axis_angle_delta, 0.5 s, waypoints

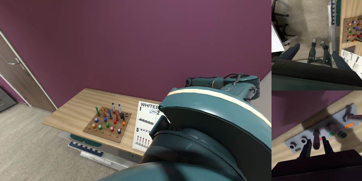R 111 -739 93, 1 0 -100, -99 -11 -1, 36. L 393 140 443, 0 0 -100, 0 -100 0, 110. Base. Head -52 36. Camera 83 -69 624, 50 -64 -59, -79 -62 0

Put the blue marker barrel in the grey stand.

right position: 1.2 1.1 8.7
left position: 0.0 0.0 0.0
base: 0.0 0.0 0.0
